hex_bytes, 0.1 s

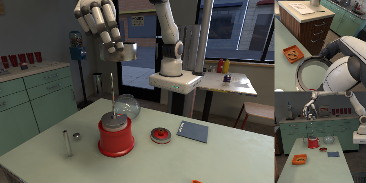R -65 39 502, 33 94 0, 4 -1 -100, 116, tips 22 -6 178, 34 132 178, 9 132 178, -15 61 79, -31 60 72. Base. Camera 450, 0 38 93, 100 1 0

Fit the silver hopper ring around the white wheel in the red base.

7767DA8367F27FF821415800800800800800800800800800800800800800800800800800800
